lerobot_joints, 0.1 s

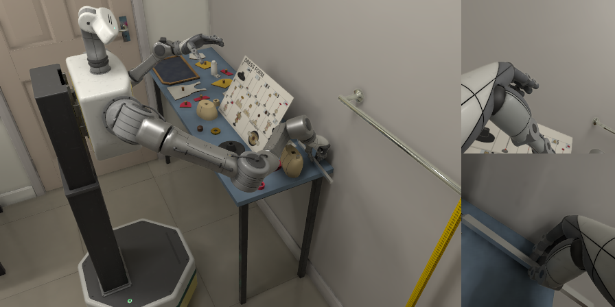R joints 53 45 -62 82 39 -58 58, 784 -265 826, -2 0 -100, 100 -5 -2, 7, tips 17 40 133, 25 63 135, 7 62 134, -11 46 61. L joints 7 42 11 126 -103 34 -134, 532 205 1164, 36 -92 -16, -86 -26 -43, 104, tips 9 10 133, 25 -112 135, 6 -113 135, -11 -113 131. Torso joints 711. Base. Camera -63 -1262 1916, 32 70 -64, 90 -43 -1
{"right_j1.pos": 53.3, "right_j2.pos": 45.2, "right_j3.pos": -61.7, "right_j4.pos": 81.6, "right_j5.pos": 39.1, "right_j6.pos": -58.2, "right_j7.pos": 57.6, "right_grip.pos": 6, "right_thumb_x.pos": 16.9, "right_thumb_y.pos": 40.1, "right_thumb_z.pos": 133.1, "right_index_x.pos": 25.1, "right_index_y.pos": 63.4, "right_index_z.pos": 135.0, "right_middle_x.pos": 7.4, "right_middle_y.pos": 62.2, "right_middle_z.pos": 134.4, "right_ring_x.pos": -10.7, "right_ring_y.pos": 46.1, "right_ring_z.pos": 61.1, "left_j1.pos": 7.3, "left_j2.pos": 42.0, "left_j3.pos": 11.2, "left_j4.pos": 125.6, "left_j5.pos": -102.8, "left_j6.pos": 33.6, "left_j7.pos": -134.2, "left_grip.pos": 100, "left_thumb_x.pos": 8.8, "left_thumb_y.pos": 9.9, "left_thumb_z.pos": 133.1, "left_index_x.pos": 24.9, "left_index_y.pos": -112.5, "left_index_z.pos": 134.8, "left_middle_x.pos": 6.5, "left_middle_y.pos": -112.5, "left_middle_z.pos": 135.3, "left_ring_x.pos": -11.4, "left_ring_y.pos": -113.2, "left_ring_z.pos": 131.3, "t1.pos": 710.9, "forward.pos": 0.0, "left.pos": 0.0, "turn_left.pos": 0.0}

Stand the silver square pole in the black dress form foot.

{"right_j1.pos": 53.3, "right_j2.pos": 45.3, "right_j3.pos": -61.6, "right_j4.pos": 81.8, "right_j5.pos": 39.3, "right_j6.pos": -58.3, "right_j7.pos": 57.6, "right_grip.pos": 0, "right_thumb_x.pos": 18.9, "right_thumb_y.pos": 61.4, "right_thumb_z.pos": 124.2, "right_index_x.pos": 23.6, "right_index_y.pos": 54.0, "right_index_z.pos": 131.6, "right_middle_x.pos": 6.2, "right_middle_y.pos": 50.8, "right_middle_z.pos": 128.9, "right_ring_x.pos": -10.7, "right_ring_y.pos": 47.0, "right_ring_z.pos": 60.3, "left_j1.pos": 7.2, "left_j2.pos": 41.9, "left_j3.pos": 11.2, "left_j4.pos": 125.6, "left_j5.pos": -102.8, "left_j6.pos": 33.5, "left_j7.pos": -134.3, "left_grip.pos": 100, "left_thumb_x.pos": 8.8, "left_thumb_y.pos": 9.9, "left_thumb_z.pos": 133.1, "left_index_x.pos": 24.9, "left_index_y.pos": -112.5, "left_index_z.pos": 134.8, "left_middle_x.pos": 6.5, "left_middle_y.pos": -112.5, "left_middle_z.pos": 135.3, "left_ring_x.pos": -11.4, "left_ring_y.pos": -113.2, "left_ring_z.pos": 131.3, "t1.pos": 711.0, "forward.pos": 0.0, "left.pos": 0.0, "turn_left.pos": 0.0}
